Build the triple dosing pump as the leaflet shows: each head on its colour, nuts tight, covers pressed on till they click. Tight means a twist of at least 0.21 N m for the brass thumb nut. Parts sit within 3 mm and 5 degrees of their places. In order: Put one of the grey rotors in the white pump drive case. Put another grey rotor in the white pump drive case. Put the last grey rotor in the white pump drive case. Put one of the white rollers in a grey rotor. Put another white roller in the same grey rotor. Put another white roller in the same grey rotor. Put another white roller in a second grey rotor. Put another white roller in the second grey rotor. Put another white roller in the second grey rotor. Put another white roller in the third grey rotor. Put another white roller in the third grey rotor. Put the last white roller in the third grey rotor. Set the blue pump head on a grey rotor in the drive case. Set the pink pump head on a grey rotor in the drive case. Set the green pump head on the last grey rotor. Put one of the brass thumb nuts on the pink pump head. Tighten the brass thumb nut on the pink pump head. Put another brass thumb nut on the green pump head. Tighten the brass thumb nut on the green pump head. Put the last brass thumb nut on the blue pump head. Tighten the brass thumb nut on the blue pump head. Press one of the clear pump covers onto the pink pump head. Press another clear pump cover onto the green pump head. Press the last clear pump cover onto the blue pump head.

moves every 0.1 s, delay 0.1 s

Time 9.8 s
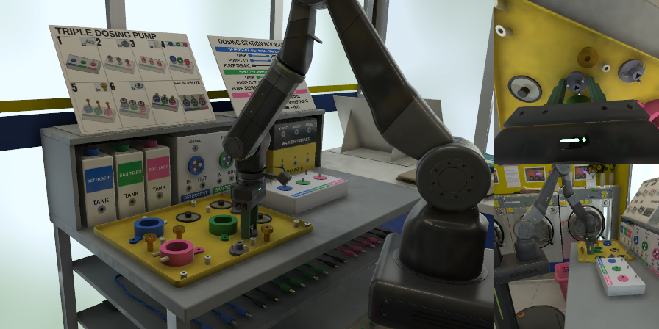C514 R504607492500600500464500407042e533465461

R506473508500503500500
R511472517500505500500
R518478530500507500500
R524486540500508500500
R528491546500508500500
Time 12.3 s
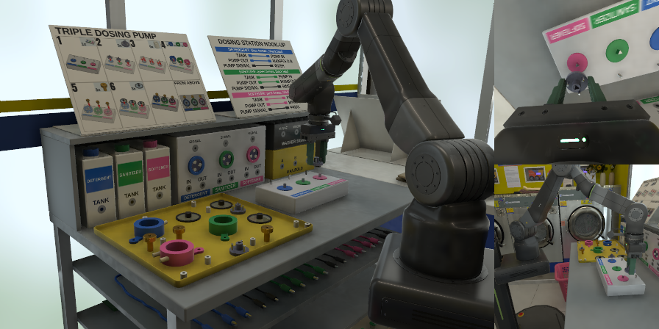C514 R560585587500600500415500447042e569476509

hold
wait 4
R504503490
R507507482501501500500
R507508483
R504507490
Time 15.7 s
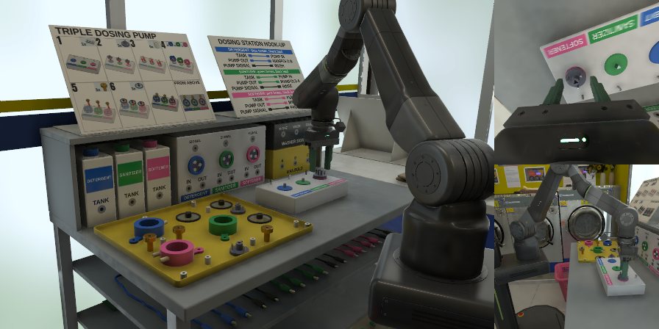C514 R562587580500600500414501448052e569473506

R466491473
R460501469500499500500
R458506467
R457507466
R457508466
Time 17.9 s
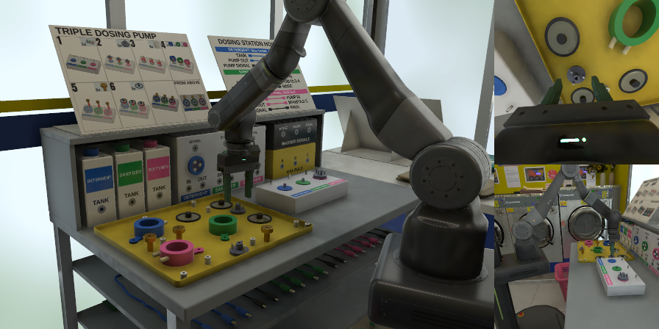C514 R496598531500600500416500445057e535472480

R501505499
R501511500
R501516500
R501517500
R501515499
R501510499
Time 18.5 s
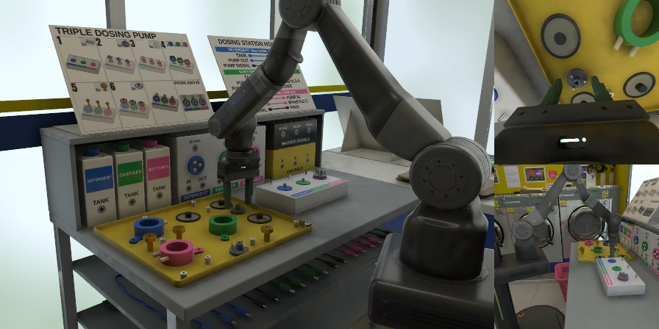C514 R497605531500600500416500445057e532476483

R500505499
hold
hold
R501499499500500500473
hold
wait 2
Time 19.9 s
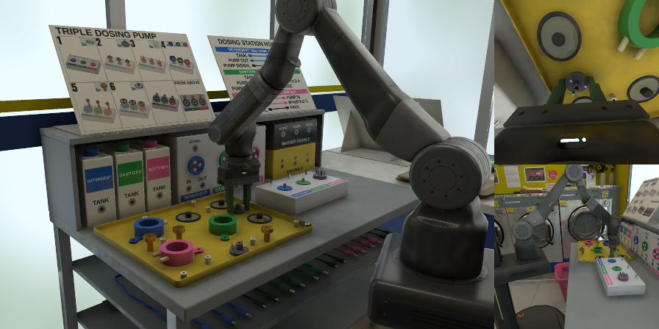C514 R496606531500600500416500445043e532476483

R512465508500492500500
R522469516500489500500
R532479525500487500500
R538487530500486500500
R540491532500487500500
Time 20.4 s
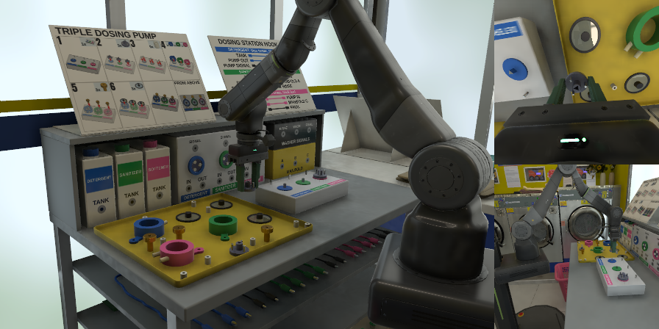C514 R507591540500600500428500431043e545468484

R542493532500487499500
R542494531501487499500
R542494531501486500500
R541493531500486500500
R537494528500487500500
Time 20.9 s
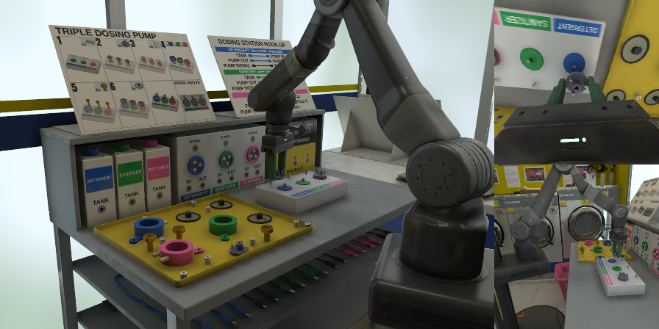C514 R529587557500600500448500415043e556468493

R530495523501487500500
R522496516501487499500
R514496510501488499500
R507498504500492500500
R502499500500497500500
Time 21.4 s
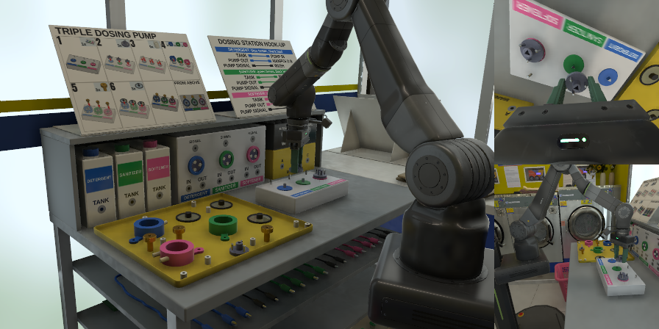C514 R542585567500600500468500405043e561469497

hold
hold
hold
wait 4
R508502496
R515506494
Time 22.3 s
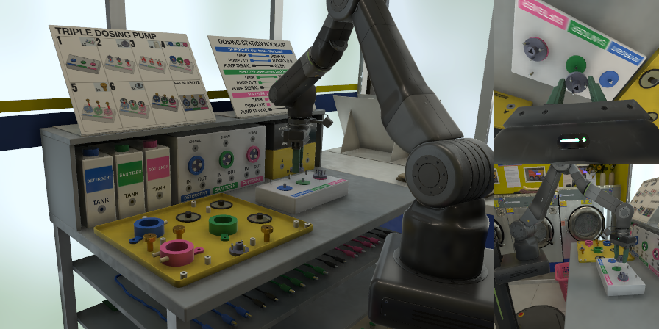C514 R542586567500600500469500405043e560469497

R514507494
R508507496
R503507498
R501507499
R501507499
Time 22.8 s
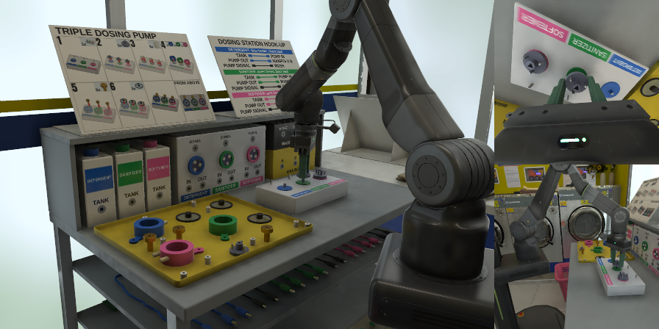C514 R547590566500600500469500405043e562469498

R500505498
R500503498
hold
R501499499
hold
hold
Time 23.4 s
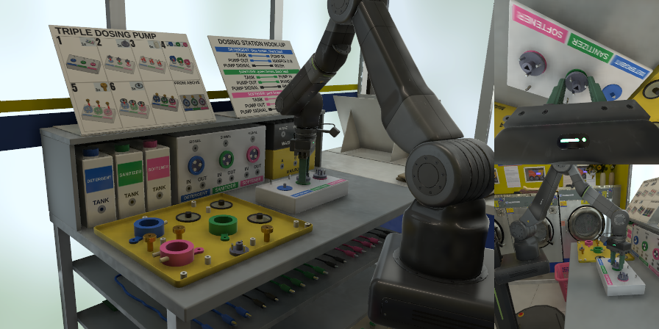C514 R547592565500600500469500405043e561470499

hold
R500502499
R500506499
R500505499
R501502499500500500514
R501500498500500500509
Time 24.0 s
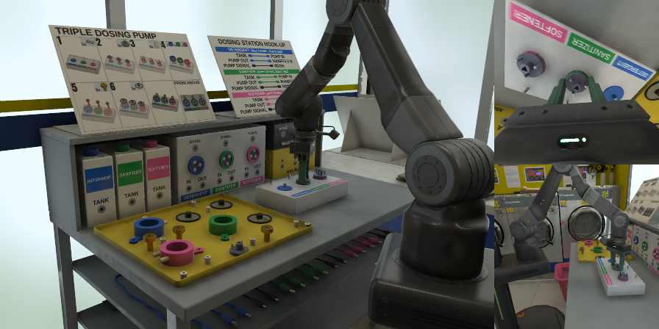C514 R547594565500600500469500405043e561471500

hold
hold
hold
hold
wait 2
R500490499
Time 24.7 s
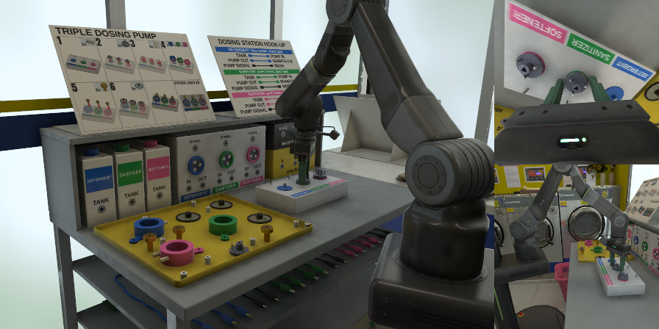C514 R547594565500600500469500405052e561471500

R499481498
R496475490501504501500
R492476481501507500505
R485485468500509500500
R480497457499510500500
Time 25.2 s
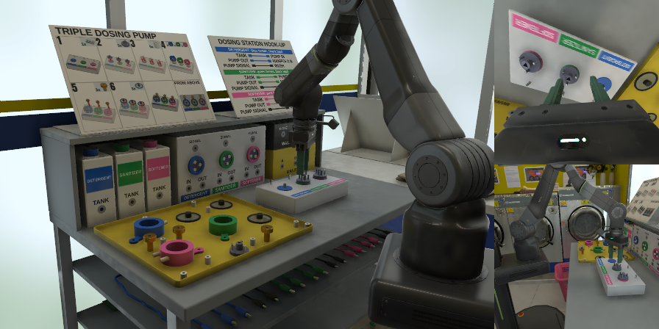C514 R543584558500600501461500408052e562464491

R477503451500511500500
R476504450500511500500
R476505450500511500500
R476505450500510500500
R476505449500510501500
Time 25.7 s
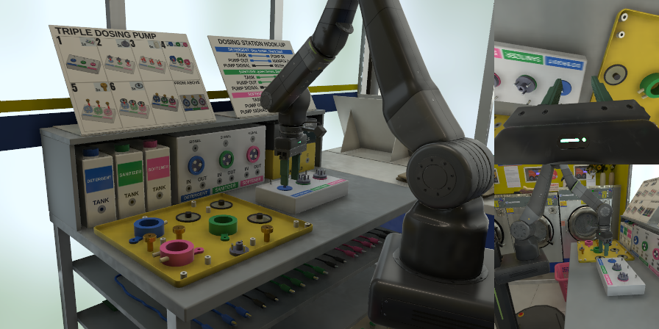C514 R530587532501600501444501417057e556458477

R476505449499510501500
R477505449499511500500
R476505450499511500500
R476505450500510501500
R476505450500510501500
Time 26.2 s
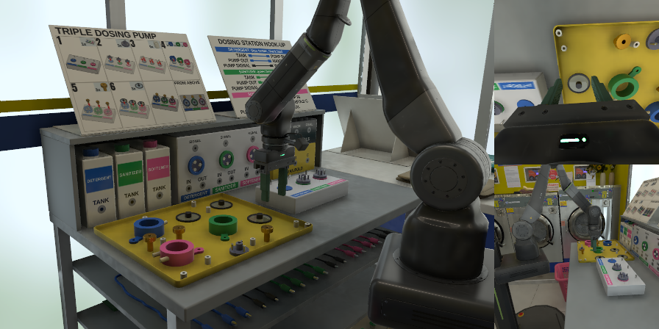C514 R518590508500600501430501429057e552456466

R476505449499510501500
R476506450499511500500
R476506450499511500500
R476506451499510500500
R479506456500510501500
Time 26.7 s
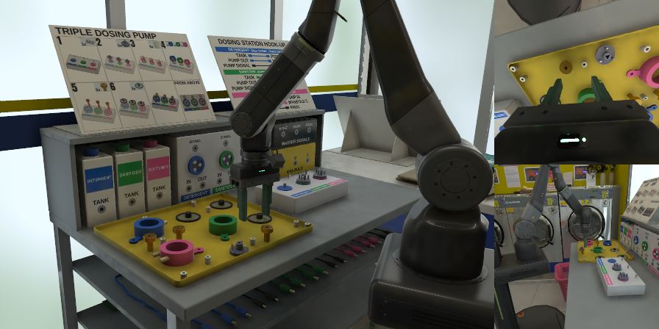C514 R505593481501600501417501444057e545456452

R482508462500511501500
R488509473499511501500
R493508485499510500500
R497505494
hold
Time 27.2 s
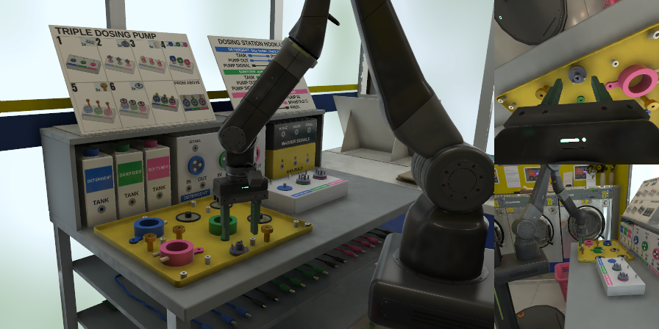C514 R498598466501600501408501460057e538459443

hold
hold
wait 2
R501499501
hold
hold
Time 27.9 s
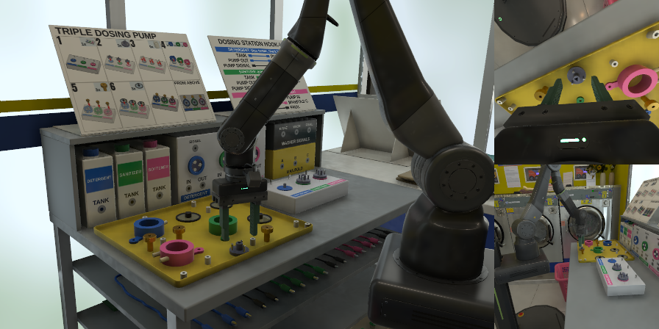C514 R498598467500600500408501460057e538459444

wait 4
R501505500
R501511501500501501500
R501516501
R501518500
R501515500
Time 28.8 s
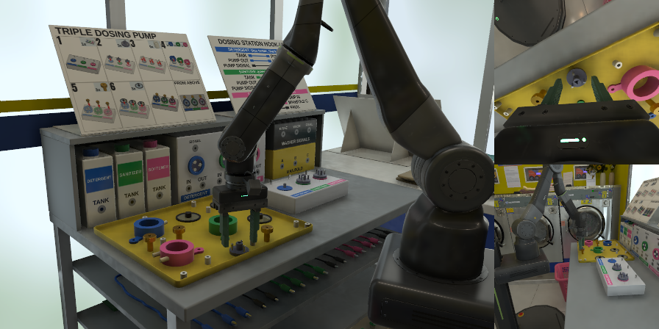C514 R498603467500600500408500461057e534461444

R501510500
R501505500
hold
hold
R501499500500500500474
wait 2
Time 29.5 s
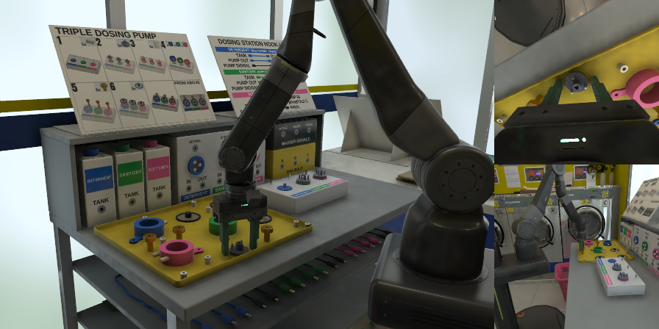C514 R498607467500600500408500461057e530464445

hold
hold
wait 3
R501490500
R502480502500499500500
R505472509500494500500
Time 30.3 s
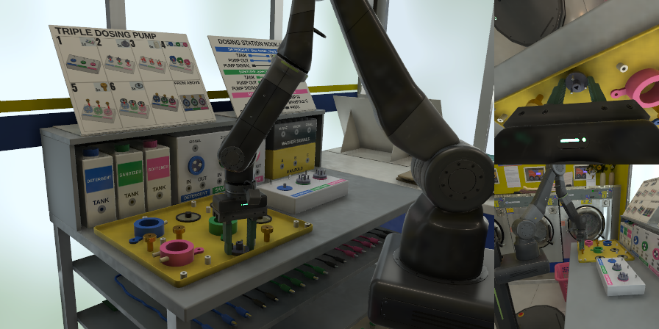C514 R498606467500600500408500461042e531463445

R507471519500489500500
R511478534500486500500
R516487546500484500500
R518492552500484500500
R518493553501484500500
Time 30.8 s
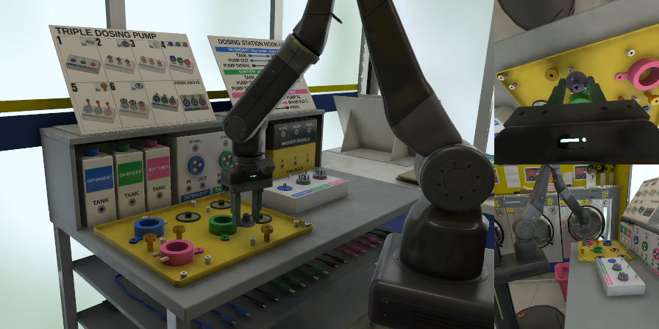C514 R502594480499600500418499443042e543457451

R518493553501483500500
R518494552501483499500
R518494553501483499500
R518493553501484500500
R518493552501484500500
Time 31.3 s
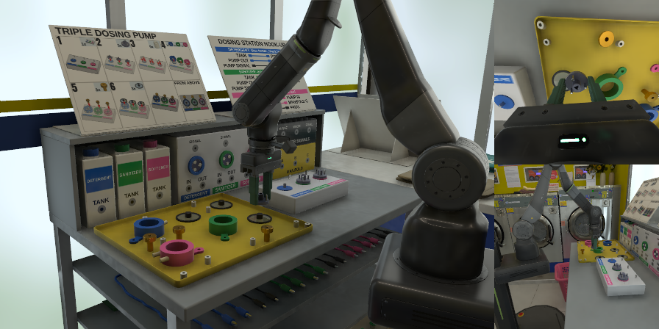C514 R513590511500600499441499419042e549458468

R518493552501483500500
R518493552501483500500
R518493551501484500500
R516494547501484499500
R514495540500484499500
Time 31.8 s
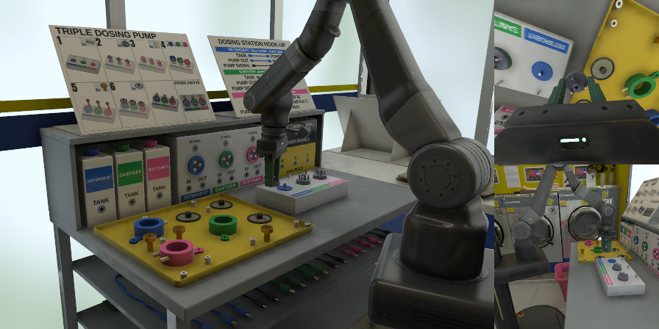C514 R522587539499600500468499405042e553463482

R510495528500483500500
R507496517501484500500
R504498508501491500500
hold
hold
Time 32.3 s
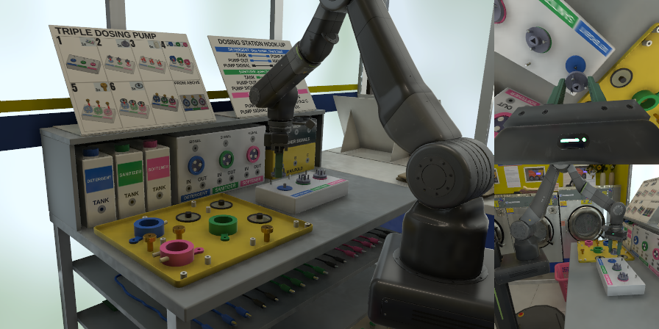C514 R526585551500600500492500400042e554465487

hold
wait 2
R500499498
R500499497
hold
hold
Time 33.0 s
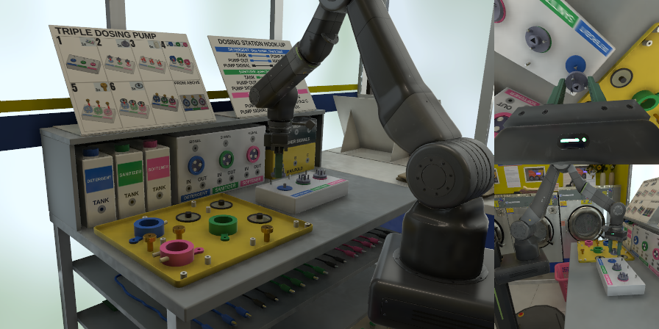C514 R526585551500600500491500400042e554465487

hold
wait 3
R508502498500499500500
R515505498
R514507498
R508507499
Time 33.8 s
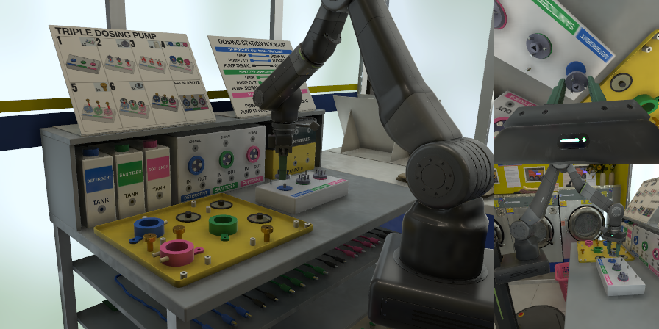C514 R530587550500600499492499400042e555465488

R503507499
R502508499
R501507498
R500505498
hold
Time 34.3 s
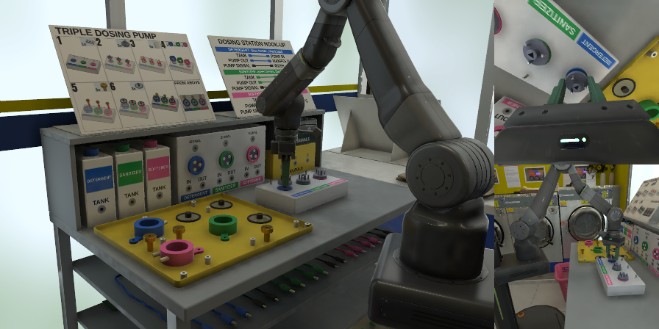C514 R531592550500600499492500400042e554467490

R501500499
hold
hold
R500502499
R500505499
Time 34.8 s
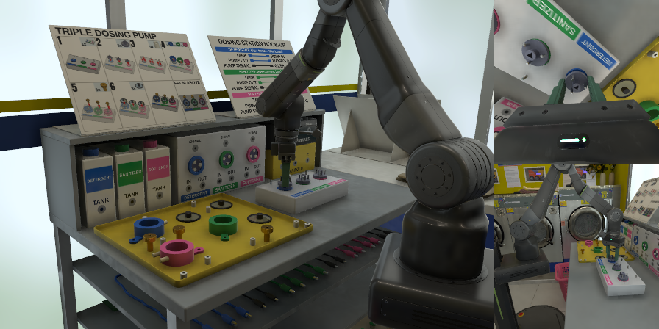C514 R531592550500600500492500400042e554467490

R500505499
R501503498501500500514
R501501498501500500510
hold
R500499499
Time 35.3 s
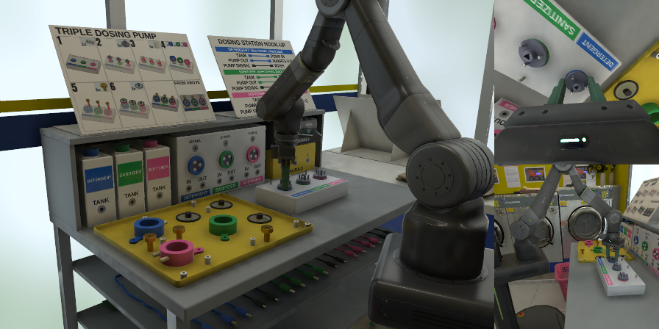C514 R531594550500600500492500400042e553467491

hold
hold
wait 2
R501491499
R499482498
R493476496500498500500
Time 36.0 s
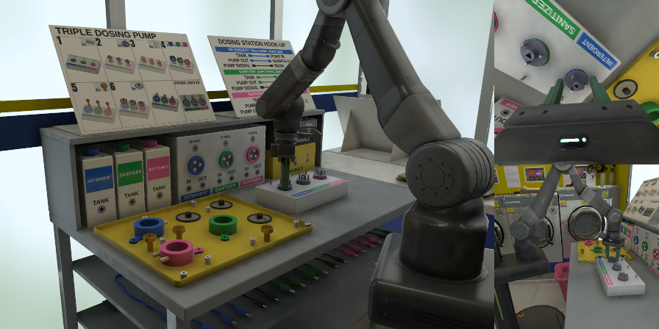C514 R531592550500600500492500400052e554467490

R485478493500496500473
R473490489500494500500
R462503485500494500500
R455511482500494500500
R453514481500494500500
